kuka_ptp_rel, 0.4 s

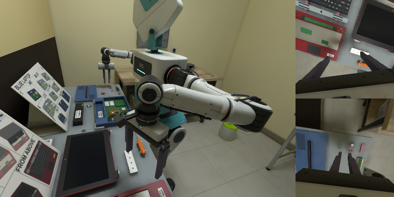R joints 103 119 -96 129 -91 98 -70, 216 -487 63, 1 1 -100, -98 17 -1, 27. L joints 101 87 -89 118 -83 101 -132, 347 412 117, 0 0 -100, 28 -96 0, 128. Torso joints 285. Base. Camera 526 684 512, -49 -75 -45, -86 50 9

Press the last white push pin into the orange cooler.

R: PTP_REL {A1 -5.27, A2 6.67, A3 3.99, A4 -2.55, A5 0.42, A6 -2.02, A7 -9.42}
L: PTP_REL {A1 0.26, A2 -0.15, A3 0.22, A4 -0.16, A5 0.25, A6 0.43, A7 0.05}
SET_torso({t1 -2.7})
